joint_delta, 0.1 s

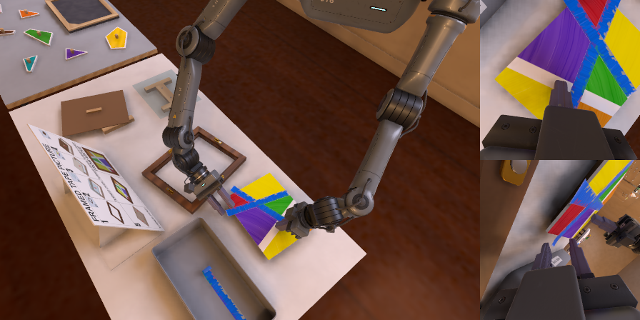R joints 29 35 -59 49 -34 33 -120, 512 -209 43, 35 79 -50, -51 61 60, 33. L joints 31 -8 -5 35 -48 -54 -43, 517 -22 41, -3 -50 -87, -100 7 0, 0. Torso joints 564. Base. Camera 970 -59 960, -58 -15 -80, -30 95 4

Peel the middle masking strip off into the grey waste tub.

R511479489471504505497500 L507499497479513512486500 B500500500
